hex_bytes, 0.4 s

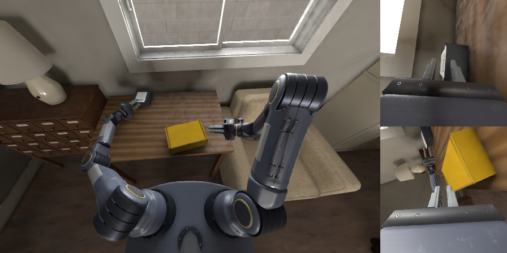R 118 579 394, -90 35 28, 28 92 -27, 14. L -391 666 693, 54 7 84, 0 100 -9, 32. Base. Head 0 54. Camera 1505, 0 81 58, 100 0 0

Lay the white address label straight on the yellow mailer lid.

7FD8007FB800800800DE77FD80D84E80D807807FF0800800800800800
